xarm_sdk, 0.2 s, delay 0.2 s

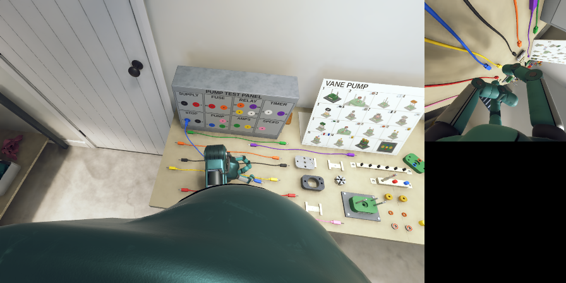R 419 -20 908, 35 -68 -64, 29 -57 77, 35, tips 0 29 106, 21 12 152, -21 12 152. Base. Head 18 61. Camera 93 21 1688, 47 16 -87, 32 -95 0
arm.set_servo_cartesian([418.8, -19.8, 908.4, 129.9, -0.1, 26.9])
arm.set_gripper_position(199)
arm.move_thumb(0.0, 29.4, 106.3)
arm.move_index(20.6, 11.9, 152.3)
arm.move_middle(-20.5, 11.8, 152.1)
base.move(0.0, 0.0, 0.0)
head.move(18.4, 60.5)

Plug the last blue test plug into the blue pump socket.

arm.set_servo_cartesian([409.9, -57.5, 889.3, 130.0, -0.2, 18.9])
arm.set_gripper_position(196)
arm.move_thumb(0.0, 29.3, 105.8)
arm.move_index(20.7, 11.5, 152.3)
arm.move_middle(-20.1, 12.3, 152.1)
base.move(-0.1, 0.0, 0.0)
head.move(18.3, 60.5)
